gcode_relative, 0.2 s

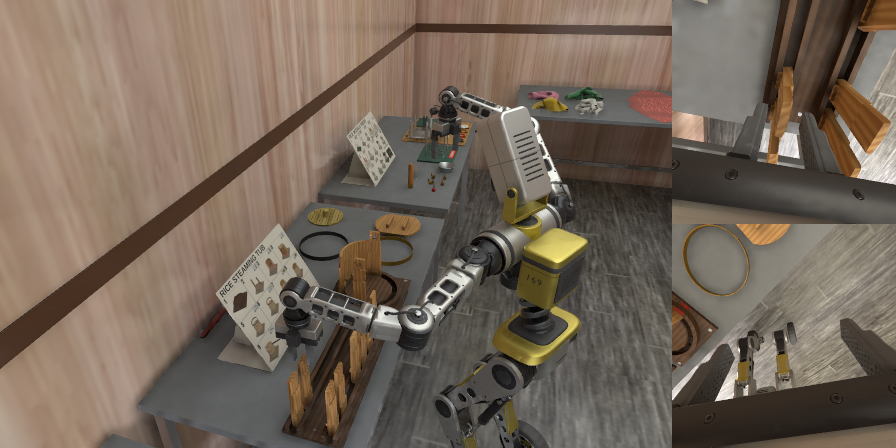R 516 -232 402, 0 0 -100, 0 -100 0, 110. L 219 681 174, -1 0 -100, -86 -50 1, 34. Base. Camera -597 1200 1117, 68 -54 -50, -64 -77 -4

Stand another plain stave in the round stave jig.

T2 G91 G1 X-0.3 Y0.2 Z-17.0
